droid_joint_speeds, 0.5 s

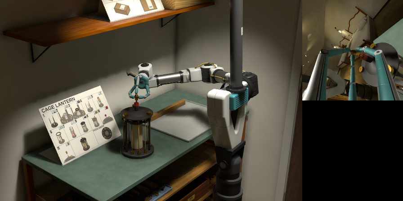R joints 84 37 -89 83 -13 73 -93, 493 81 314, -49 86 -11, 3 -10 -99, 18, tips 0 -15 199, 13 8 199, -13 8 200. Torso joints 298. Base. Camera -777 1592 1108, 57 -73 -38, -79 -61 0

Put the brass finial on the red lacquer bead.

[-0.03, 0.00, 0.00, -0.01, -0.01, 0.00, -0.03, 0.98, 0.000, 0.000, 0.000, 0.000, 0.000, 0.000, 0.000, 0.000, 0.000, 0.000, 0.000, 0.000, 0.000]
